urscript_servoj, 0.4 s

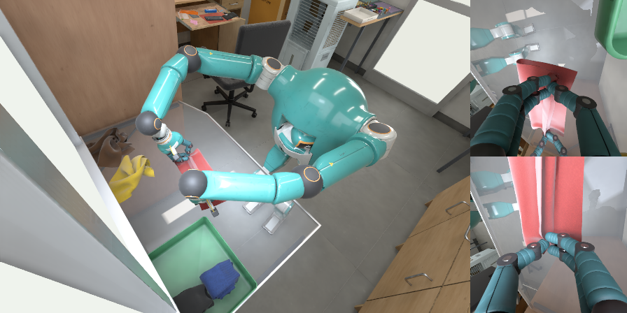R joints 119 64 -97 76 125 -95 46, 512 -239 872, -43 10 -90, 87 -20 -44, 0, tips 0 -8 144, 12 3 146, -12 5 145. L joints 117 19 -69 37 -75 103 32, 560 -41 873, -36 -13 -92, 91 -26 -32, 0, tips 0 7 146, 12 -5 147, -12 -3 146. Torso joints 378. Base. Camera 814 228 1574, -50 -38 -78, -71 69 12
servoj([2.0833, 1.1197, -1.6906, 1.3262, 2.1856, -1.6642, 0.8101]) # right
rq_move(255) # right
set_thumb([0.000, -0.008, 0.144]) # right
set_index([0.012, 0.003, 0.146]) # right
set_middle([-0.012, 0.005, 0.145]) # right
servoj([2.0362, 0.3271, -1.2005, 0.6463, -1.3072, 1.7910, 0.5576]) # left
rq_move(255) # left
set_thumb([0.000, 0.007, 0.146]) # left
set_index([0.012, -0.005, 0.147]) # left
set_middle([-0.012, -0.003, 0.146]) # left
set_torso([0.378])
set_base([0.000, 0.000, 0.0000])

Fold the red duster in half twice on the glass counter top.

servoj([2.0914, 1.1315, -1.6853, 1.3493, 2.1859, -1.6658, 0.8256]) # right
set_thumb([0.000, 0.010, 0.134]) # right
set_index([0.012, -0.013, 0.137]) # right
set_middle([-0.012, -0.009, 0.138]) # right
servoj([2.0337, 0.3574, -1.1948, 0.7074, -1.3015, 1.7903, 0.5926]) # left
set_thumb([0.000, -0.018, 0.131]) # left
set_index([0.012, 0.013, 0.137]) # left
set_middle([-0.012, 0.015, 0.137]) # left
set_base([0.000, 0.000, 0.0001])
